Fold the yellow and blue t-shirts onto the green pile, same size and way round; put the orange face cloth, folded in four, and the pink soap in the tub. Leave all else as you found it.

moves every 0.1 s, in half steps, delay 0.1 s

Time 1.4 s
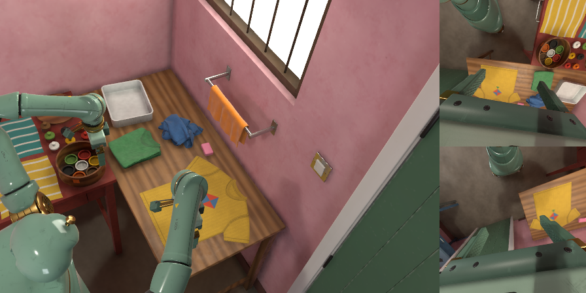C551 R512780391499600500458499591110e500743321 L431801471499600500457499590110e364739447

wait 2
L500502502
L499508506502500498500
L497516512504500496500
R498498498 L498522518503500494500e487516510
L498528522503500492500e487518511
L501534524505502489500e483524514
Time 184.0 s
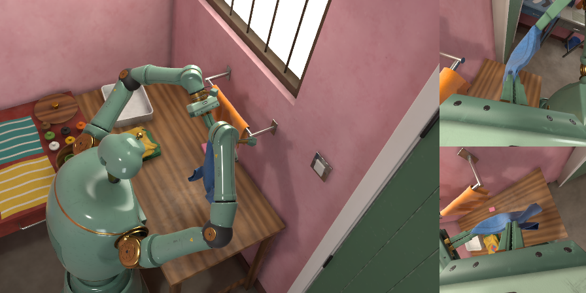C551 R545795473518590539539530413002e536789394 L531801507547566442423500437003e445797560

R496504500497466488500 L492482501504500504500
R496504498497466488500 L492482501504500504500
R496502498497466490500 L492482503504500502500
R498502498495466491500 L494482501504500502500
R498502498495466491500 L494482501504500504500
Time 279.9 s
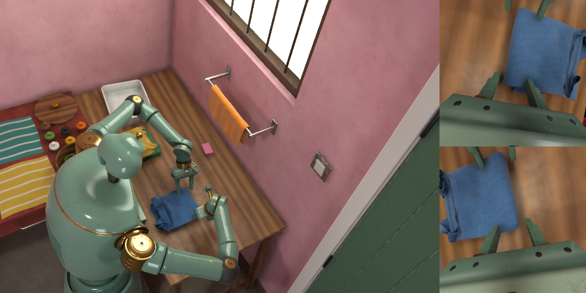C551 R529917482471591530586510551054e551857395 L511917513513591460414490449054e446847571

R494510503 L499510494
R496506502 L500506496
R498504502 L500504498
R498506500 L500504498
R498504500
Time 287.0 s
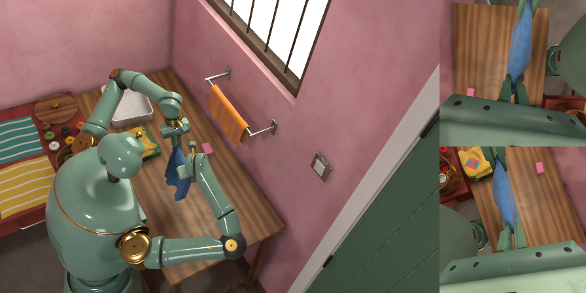C551 R511842485486589543591494542007e553817405 L497842514520594472409507459008e428807570

B500500560
L498498498 B500500568
B500500573
B500500575
B500500573
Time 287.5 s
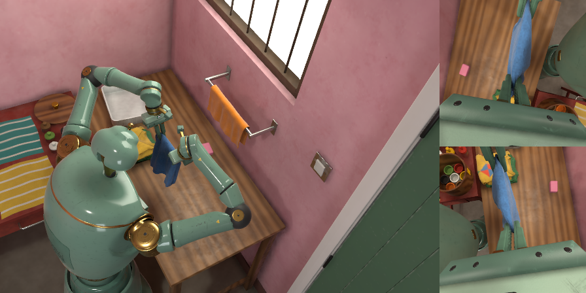C551 R496842505477589539579494562007e556817438 L477842529526594477421507439008e394807568

B500500568
B500500560
B500500549
B500500535
B500500520
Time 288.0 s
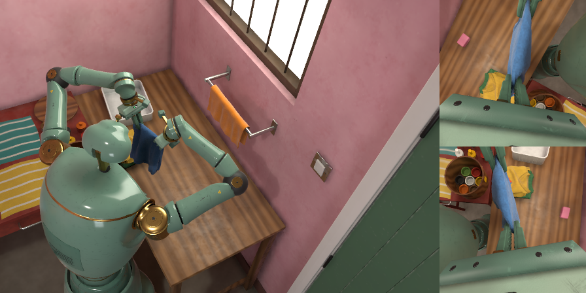C551 R479842519469589533563494577007e553817465 L455842539530594483436507423008e369807559

hold
hold
hold
hold
hold
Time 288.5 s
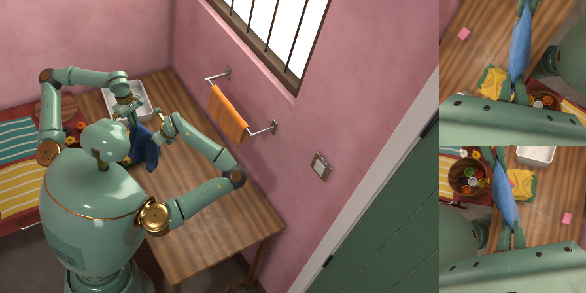C551 R478842520468589532562494578007e553817467 L453842540531594484438507422008e367807559

hold
hold
hold
hold
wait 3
R499498510500502500500 L499498512500502500500
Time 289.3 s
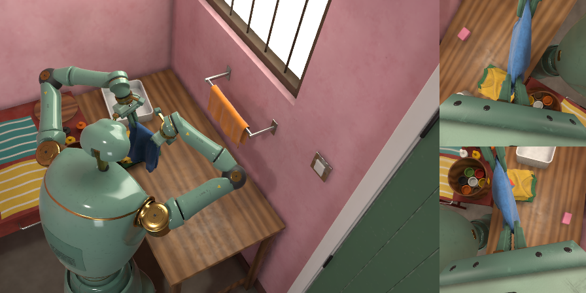C551 R478842520468589532562494578007e553817466 L453842540531594484438507422008e367807559

R499498524 L501498526
R498498538502504500500 L503500544502504502500
R497498549502508502500 L504500556502506502500
R498498555502508502500 L505498562502508502500
R496498555502508500500 L505498562502508502500
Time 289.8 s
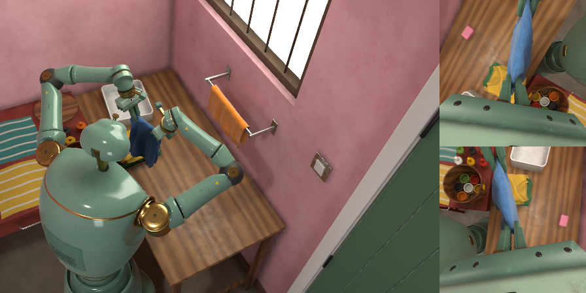C551 R477842531469589534566494575007e549817472 L453842552529594483434507425008e368808559

R496498555502508500500 L505498562502506504500
R496498555502508502500 L505498562502506502500
R498498555502508502500 L505496562504508502500
R498498555502508500500 L503498562504508502500
R496496555502508500500 L505498562502506502500
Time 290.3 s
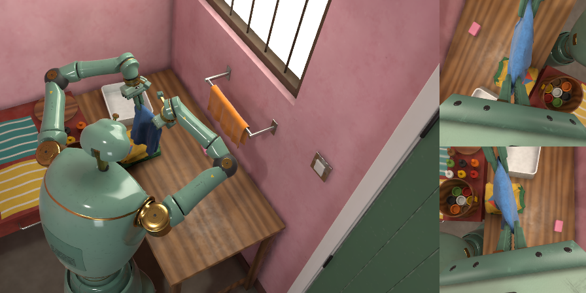C551 R477842546472588537571493570007e543816479 L454841568526595483428507431008e373807560

R496496555502508502500 L505498562502506502500
R498498555502508502500 L505498562504508502500
R498498555502508502500 L505498560504508502500
R498498555504508500500 L505498560502506502500
R498500553504508500500 L505500560502506502500
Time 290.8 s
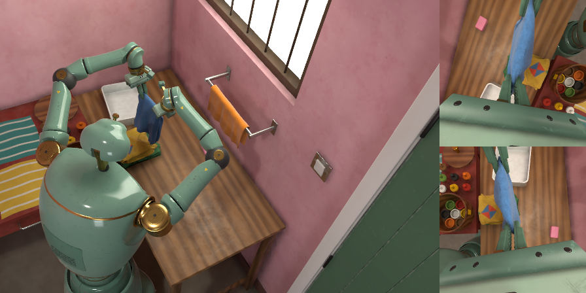C551 R476841561474588540576493565007e535815486 L456841585523596483424507436008e383806560

R501506548502508500500 L506506556502508502500
R505514542502508502500 L509514547504508502500
R508526533504506500500 L514528537
R511536527 L515538528
R512536517 L512536519502500498500
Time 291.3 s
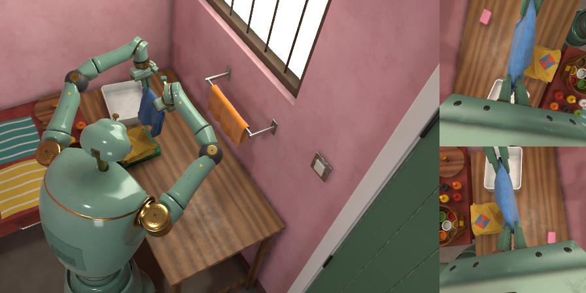C551 R478847571476587543579492561007e531818491 L458847597521596483421507439008e393809560

R509528509 L511528509
R504514502502500498500 L506514501502500498500
R502504500
hold
L498498500
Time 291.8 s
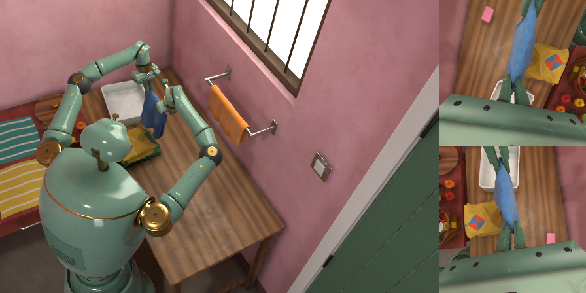C551 R479851573477587543579491561007e531820491 L460851598522596484421508439008e394811561

hold
hold
hold
hold
hold
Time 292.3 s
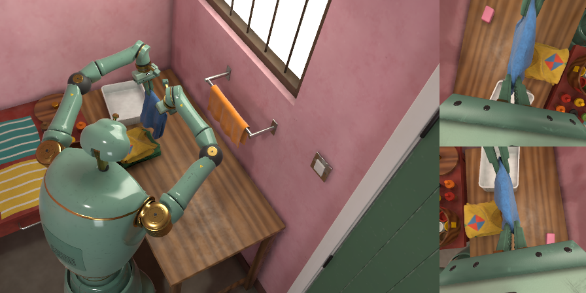C551 R479851573477587543579491560007e531820491 L460851599522596484421508439008e394811561

R498498498 L498498498
hold
hold
hold
hold
hold
hold
L500498498
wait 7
R494508497 L496508496502502500500
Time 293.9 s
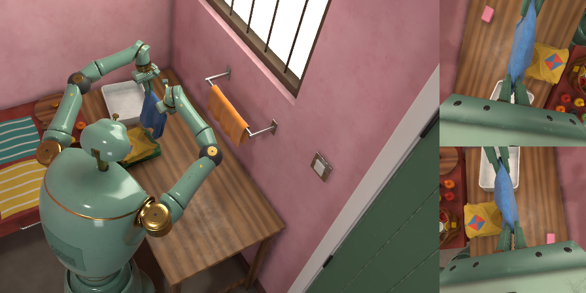C551 R479851573477587543579491560007e531820491 L459851599522596484421508439008e394811561

R489518491502500500500 L491518493
R482528486 L483528488504500498500
R480532482504500498500 L478534482504500496500
R473534479504500496500 L473536479503500494500
R471534477 L471534477
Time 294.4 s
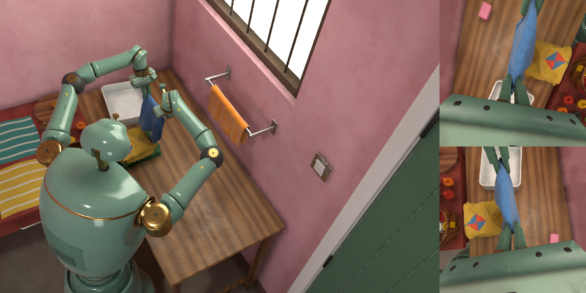C551 R475858570478587545579489560007e533824491 L456858596524596487421511440008e382815563

R471534477504500498500 L471532477502502496500
R471534477504500496500 L471534477502502496500
R471534477 L469534477502500496500
R469532477502500498500 L469532477502500496500
R469532475504500498500 L469532477502500498500
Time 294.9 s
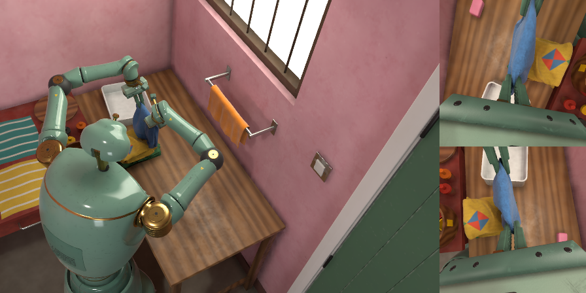C551 R468867564481586546579486560007e532828492 L448867590528595488421516440008e369821563

R471534475504500496500 L471532477504500498500
R471534477 L471534477
R471532477502500498500 L469534477502502496500
R471532477502500498500 L470534479
R469532477502500498500 L471534477502500498500
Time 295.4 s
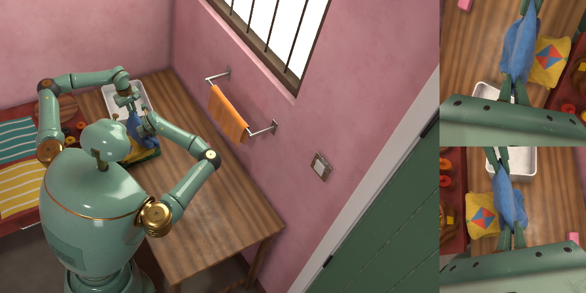C551 R460876559483586548578482560007e530831494 L441876584530595490422519441008e357826561

R469534477504500496500 L471534477504500498500
R471532477 L469532477504500496500
R469532475502500498500 L469532477
R469532475502500498500 L469532477502500498500
R469532475504500498500 L469532477502500498500
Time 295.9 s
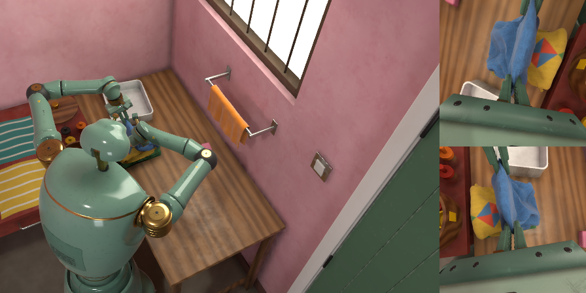C551 R452885553485585550578479559007e526835496 L433885578532594493422522441008e347831557

R471530477504500498500 L471530477502500496500
R476524481502500498500 L476524481
R482518484 L482516486502502498500
R491508491500500498500 L491508493
R498502496
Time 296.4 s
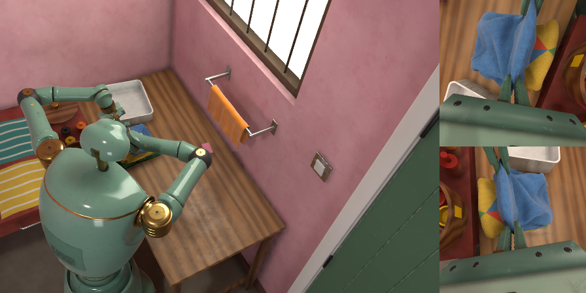C551 R446892548487585551577477559007e522837499 L427892574534594494423524442008e340835554

hold
hold
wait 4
R498500498 L498500498
R493506493 L491508493
R487514487 L484516486500498500500
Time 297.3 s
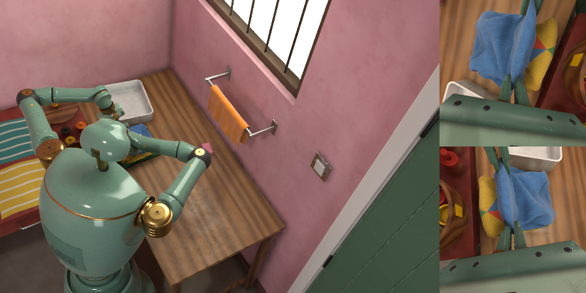C551 R445893547487585551577476559007e521838499 L426893573534594494422524442008e340835553

R482518484 L482518484
R482520484 L482518484
R482520486 L480520486
R484520486 L482520486
R489512491 L489510491
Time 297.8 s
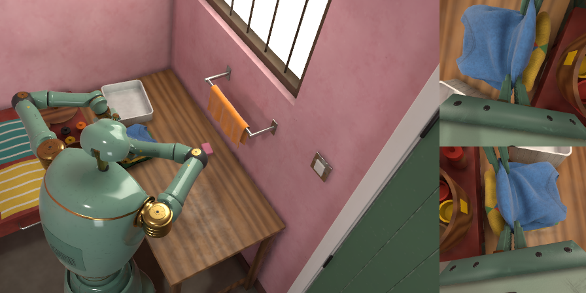C551 R441898544487585551577476559007e518841500 L421898569534594494423524441008e335837550

hold
L500500498
hold
hold
R500498498502500500526 L500498500500500500525
hold
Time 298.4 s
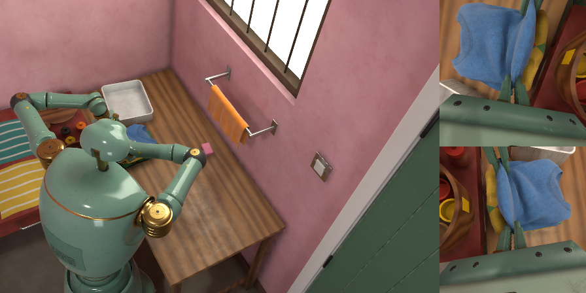C551 R440899543487585552577476559010e517841500 L421899569534594494423524441018e335837550

R500498498500500500500
hold
hold
hold
R500500500
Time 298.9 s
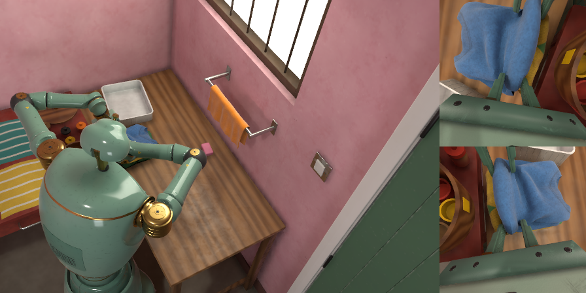C551 R440899543487585552577476559033e517841500 L421899569534594494423524441033e335837550

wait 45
R500498498 L498500498
R495496492 L491498493
R488494485 L485494490
R484484482e489474505 L481484490
R486472481498500502500e492464503 L481472492498500500500
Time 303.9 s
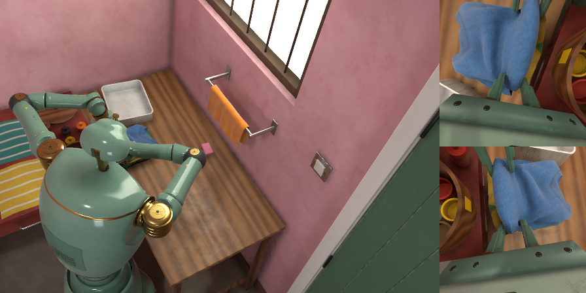C551 R439898541487585552577476559033e516839501 L419898568534594494423524441033e332837548

R492464487 L485462496496500502500
R501458492496500504500 L494458501496500504500
R510456499 L503456508496500504500
R515454504496500504500 L510454513496500504500
R517454508 L512454515496500504500e520476516
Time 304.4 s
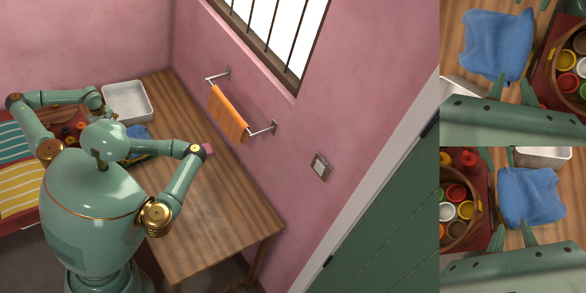C551 R439888540485585550578479559033e518832500 L417888568532594491422521440033e333834548

R519454508496500504500 L514456515498500504500
R521456510496500504500 L516456516498500504500
R523458511496500504500 L518458518497500506500
R526460513 L520460518497500506500
R526460515496500504500 L522460520496500504500
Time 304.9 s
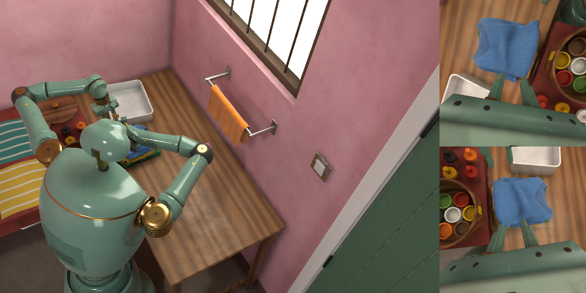C551 R444876542481586547579484560033e524827496 L421876573528595488422516440033e340828553

R526462515496500504500 L524460519496500504500
R526462517496500504500 L522462520
R522468514 L518468516498500504500
R515476508498500502500 L513476511
R506488503 L509488505
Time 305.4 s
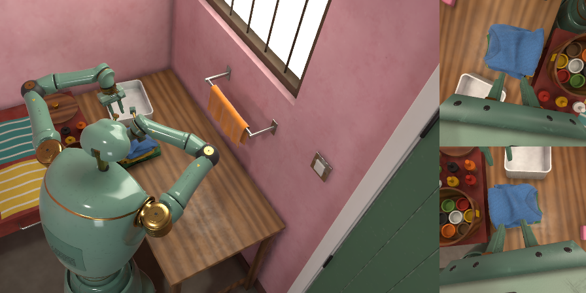C551 R451867546478587545579488560033e529824493 L426867578524596486421511440033e349823557

L502494502500500500500
R500498500
hold
L500500498
B500500493
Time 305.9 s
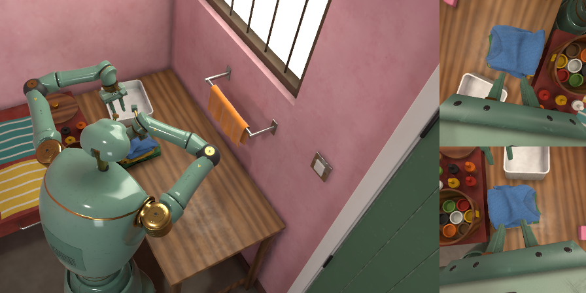C551 R451866547478587545579489560033e529824493 L427866578524596486421511440033e349822557

B500500479
B500500463
B500500449
B500500438
B500500431
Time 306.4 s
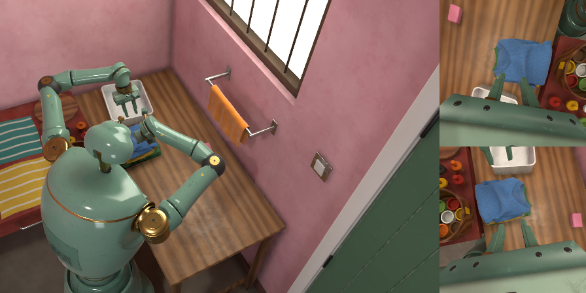C551 R467866541485587547587489548033e536824477 L448866576522596482413511452033e368822567

B500500428
B500500430
B500500437
B500500447
B500500460
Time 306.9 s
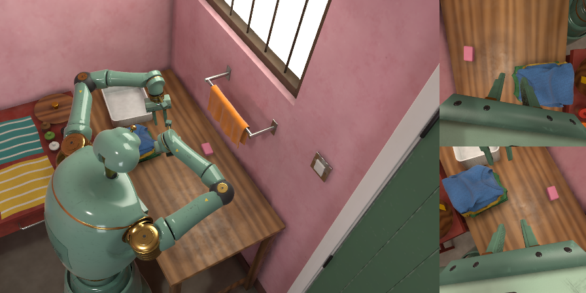C551 R491866528496587550596489526033e543824449 L481866566517596478404511474033e400822576

B500500475
hold
hold
hold
hold
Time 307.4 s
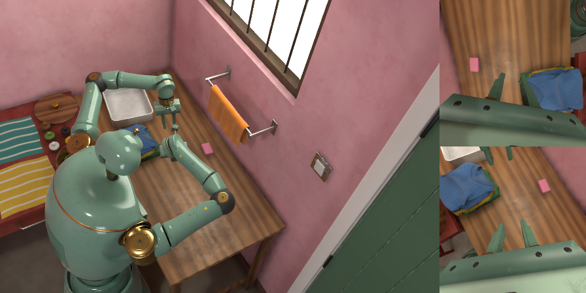C551 R495866525499587550597489522033e543824444 L486866564516596477403511478033e406822577

hold
R504498498502504504511 L500498500496494500511
R511496495505508506500 L502496502492486499500
R519492492505512509500 L506492501488476499500
R523492491506516513500 L508490503486470500500
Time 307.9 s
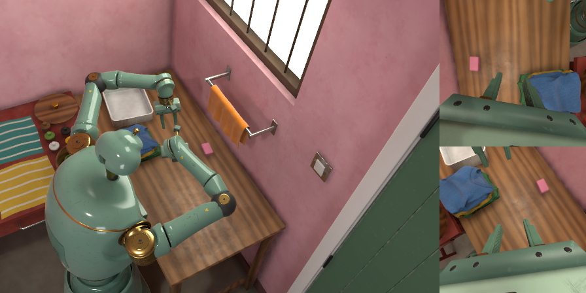C551 R497865524498585552598492517044e545826441 L487865564519595473406510468044e406823577

R527492491508518515500 L506490503484468500500
R527490489510518513500 L507492505482468498500
R525490489508518513500 L509490505482468498500
R525490491508518513500 L508492503484468500500
R527492491508516515500 L509492505484468500500
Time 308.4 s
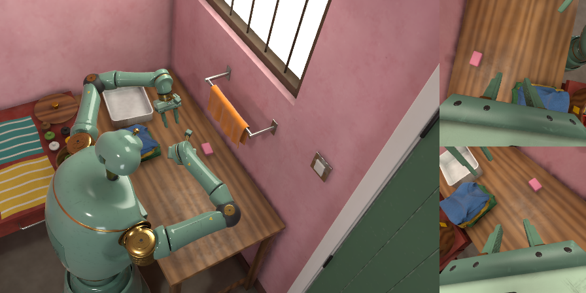C551 R504863522496581558600505500044e550831433 L489863565528590466419503441044e403826577

R529492491510516515500 L509490505482466498500
R527490491510518513500 L509490505482466498500
R527490489508518513500 L507490505484468498500
R527490489508518513500 L507492505484468500500
R527492491508518513500 L509490505482468500500
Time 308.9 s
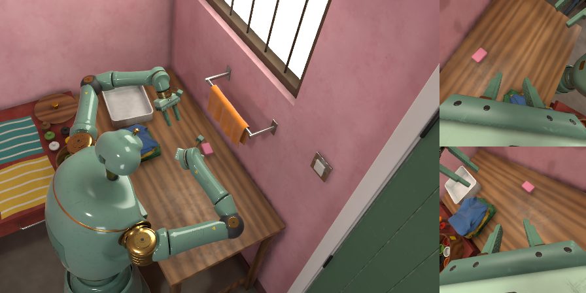C551 R512861519496576565597518485044e553836425 L491861567540583462441492420044e400829577

R527490491508518515500 L509490505482468498500
R529490491508518515500 L509490507484468498500
R527490489508518513500 L509490507484468500500
R527492489510518513500 L509490507482468500500
R527492491510518513500 L509490507482468498500
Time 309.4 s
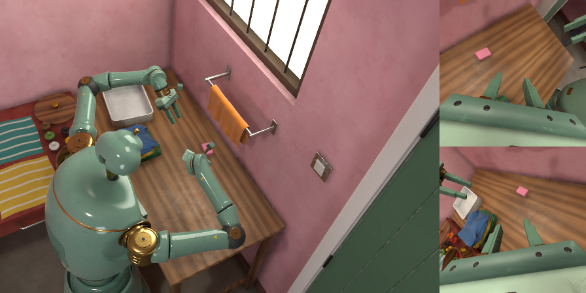C551 R519859517498570571590532471044e555841418 L494859569551577462466477409044e397831577

R527490491508518515500 L507490507484466498500e484500498
R529490491508516515500 L507490507484466500500e479498496
R529490489508516513500 L509490507484468500500
R529490489508518513500 L509490507484468498500
R527492491508518513500 L507492509484468498500
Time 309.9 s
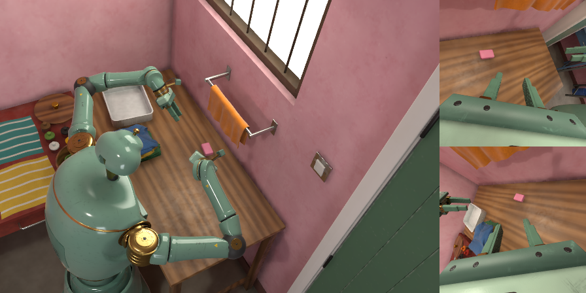C551 R527856514500565576579546460044e556845411 L496856571563571468494463407044e393831576

R529490491510518513500 L509492511484468498500
R529490491509516511500 L511490513485472496500
R529490493512506501500 L514488515494486485500
R530488497517498488500 L516488516505502473500
R532488496518494482500 L518490516510510467500
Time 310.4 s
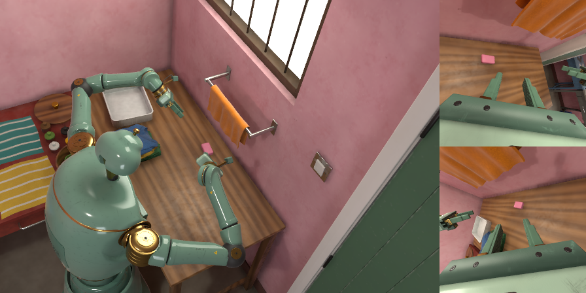C551 R535854513505556583574553459044e556849404 L499854575575561474505455411044e389833576

R532488496518492480500 L520488518512510464500
R532488496518492480500 L520488518512510464500
R532488498518492482500 L520486518512510466500
R532486498518492482500 L520488520510510467500
R532486496520492480500 L520488518510510465500
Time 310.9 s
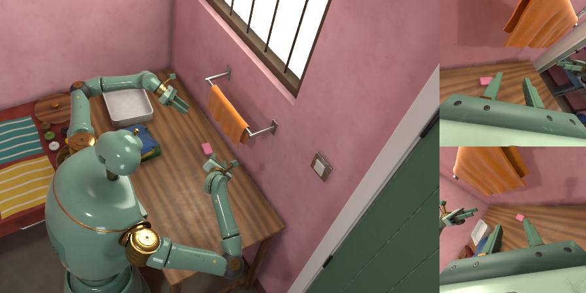C551 R544851512507541591585545473044e555854396 L505851581588539472485468407044e389838576

R530488497520492480500 L518486518512510464500
R530488497518492482500 L518486518512510464500
R530488497518492482500 L516486518510510465500
R530488497518492482500 L516488518510510467500e520524502
R524488497514494484500 L514488515509508473500
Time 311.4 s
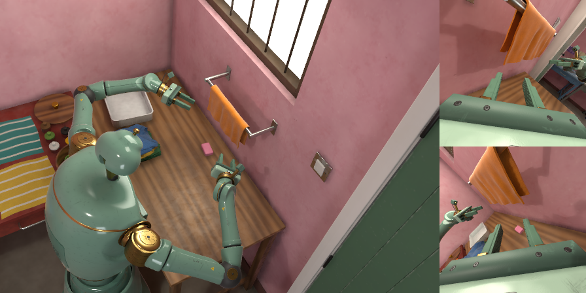C551 R552848511506524597594533486044e553858390 L509848586593515467469485406044e392845576

R518492496511496489500 L509490509508506479500
R510496497 L502496504505502487500
hold
hold
hold
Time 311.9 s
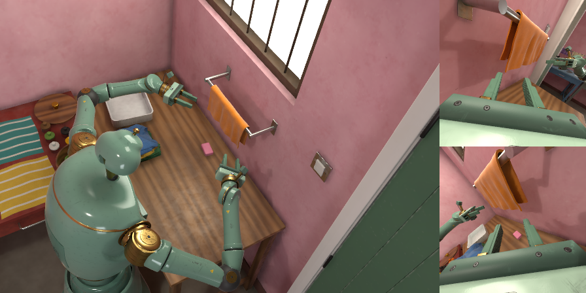C551 R554847511505519598595529490044e553858388 L511847588594507465466492406044e394847576

hold
hold
L500498500
L502498498
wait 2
R498500500
hold
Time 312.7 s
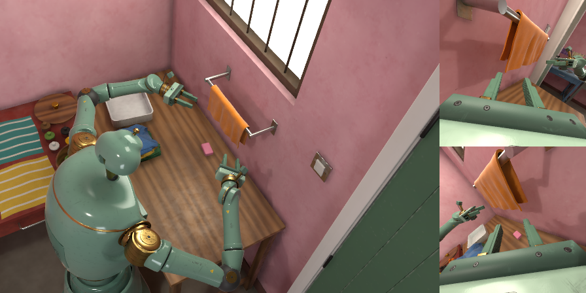C551 R554847511505519598595529490044e553858388 L511847587594507465466492406044e395847576

R500500500500498500491 L500500500500500500495
R504500504502498498500 L506500499
R509500511504498496500 L514500498
R515504523504498496500 L522502498500500498500
R519504528503496494500 L528504495502500498500
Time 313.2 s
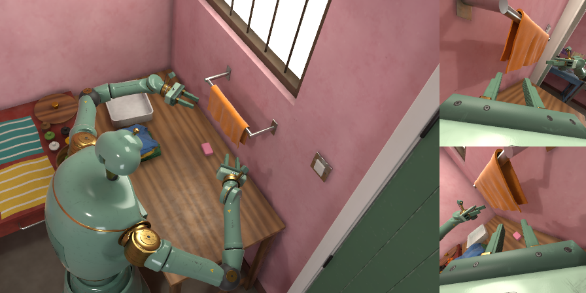C551 R556847514504517598596527492035e553859391 L514847587594506465466492406044e397848577

R519504530503496494500e507492525 L532504494502500498500
R519502530505496491500e505492526 L532502494502498498500
R516504532505496491500e503498528 L529502493
R512502533503498494500e501500530 L529500491500498498500
R506504534e502502532 L529502489500500498500
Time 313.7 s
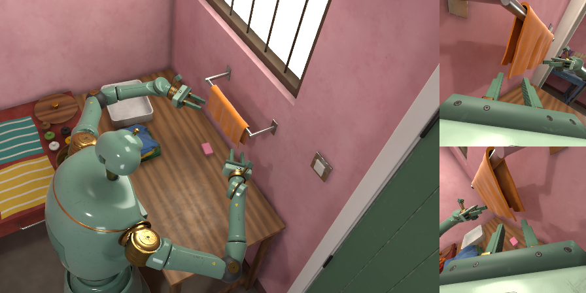C551 R561849523501514599598520496035e554858398 L522848586594505466466494406039e405850577

R502502534 L529502487
R496502535 L526502485
R492500535502500500500 L524500483
R493500529 L518500484
R496500521 L513498489
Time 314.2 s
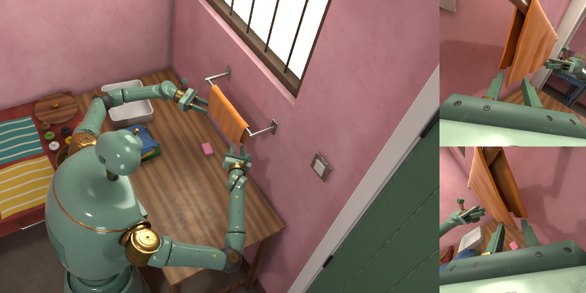C551 R560850532501513599598520496035e554859407 L529849582594505466466494406039e410851577

R497498508 L505498493
hold
R498498498 L500498498
hold
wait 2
R498498500500500500465 L498498498500500500461
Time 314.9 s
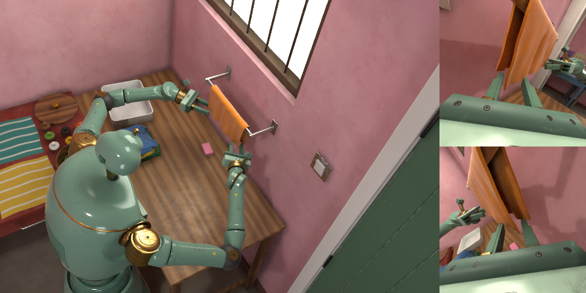C551 R560850533501513599598520496035e554859408 L530849582594505466466494406039e411851577

hold
hold
hold
hold
hold
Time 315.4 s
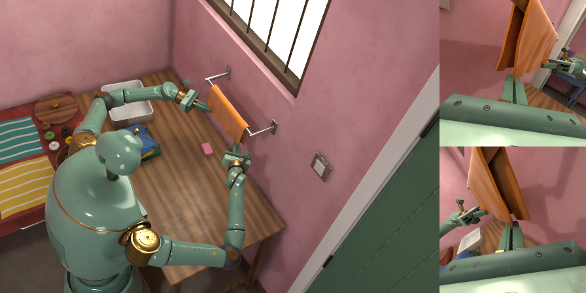C551 R560849533501513599598520496003e554859409 L530849581594505466466494406003e411851577

hold
hold
hold
hold
hold
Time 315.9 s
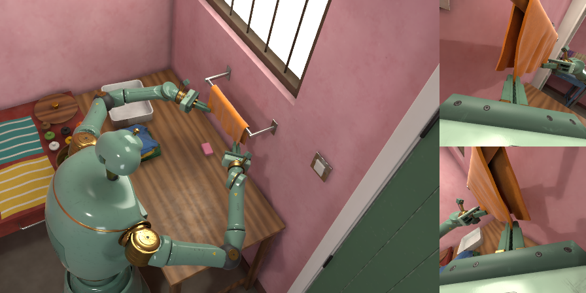C551 R560849533501513599598520496003e554859409 L530849581594505466466494406003e411851577

hold
hold
hold
R500498498
hold
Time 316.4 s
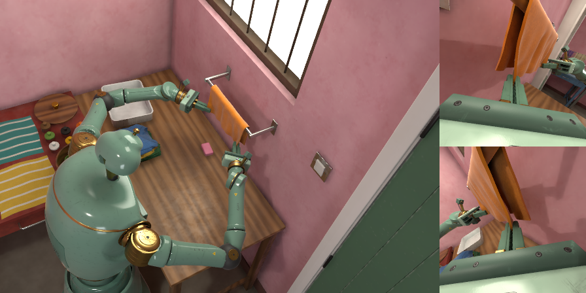C551 R560849533501513599598520496003e554859408 L530849581594505466466494406003e411851577

hold
hold
R498498498
R491492493496500502500 L489494495498498504500
R481486488493502507500 L481488488493498511500
R470478479489504513500 L468480479490496519500
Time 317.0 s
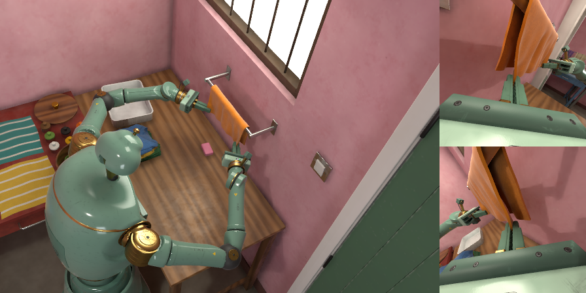C551 R559849532501515599598522495003e554858408 L529848581594506467467492406003e408849577

R461474474488504517500 L459476474487496526500
R459468472486506518500 L455472473485496530500
R457468475484506518500 L455472475485496530500
R459466474484506520500 L457468477487496530500
R461464474484504520500 L459466474487496530500e475446495
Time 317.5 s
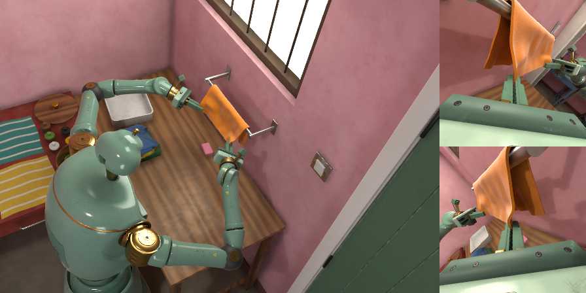C551 R549841526503527596593535487003e555852406 L519842574592523468475473407003e398835577

R461462474484504518500 L461464474485496530500
R461462474484506518500 L461462474485496530500
R459464474484506518500e504448504 L461464476487496528500
R461464474482506518500 L459464476487494528500
R461464472482504518500 L459464472487494530500
